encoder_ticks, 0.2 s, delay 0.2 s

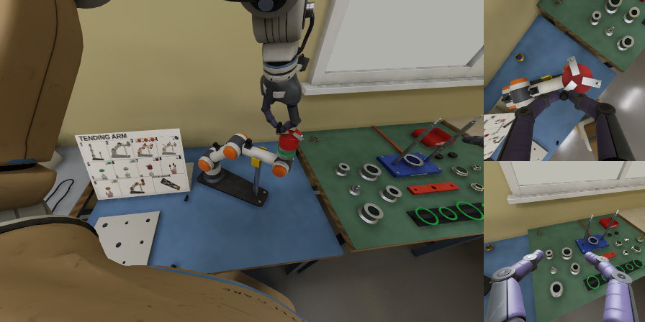R joints 140 64 -125 120 -45 -19 -139, 530 -342 447, 85 15 -51, 17 -99 0, 66, tips 0 -42 146, 0 41 147. L joints 136 5 -116 87 -63 31 -116, 460 85 414, 29 -8 -95, -33 -94 -2, 8, tips 0 12 146, 0 -13 146. Torso joints 546. Base. Head 24 47. Camera 91 29 663, 62 28 -73, 41 -91 0
3640,2779,621,3414,1536,1837,468,66,0,-42,146,0,41,147,3600,2108,728,3035,1333,2397,734,8,0,12,146,0,-13,146,546,0,0,2048,2322,2582

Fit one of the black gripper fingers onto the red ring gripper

3641,2781,621,3415,1536,1837,467,66,0,-42,146,0,41,147,3603,2106,729,3033,1330,2399,734,17,0,18,146,0,-18,146,546,0,0,2048,2322,2582
